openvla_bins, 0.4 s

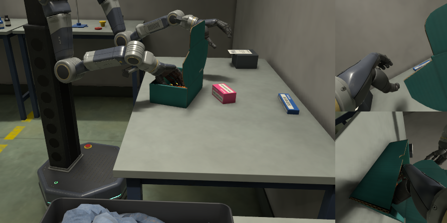R 30 -82 1239, 57 80 15, 35 -41 84, 62, tips 15 8 124, 21 85 126, 4 85 126, -13 86 121, -28 88 109. L 233 -309 1345, 55 83 -3, -76 51 40, 61, tips 15 -9 124, 21 -85 125, 4 -85 126, -12 -85 122, -27 -83 111. Base. Camera 1299, 1 -90 -44

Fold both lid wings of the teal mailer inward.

127 96 111 130 131 129 166 128 128 128 128 128 128 128 128 128 128 128 128 128 127 128 128 128 128 128 128 128 161 128 128 128 128 128 128 128 128 128 128 128 128 128 128 128 128 128 128
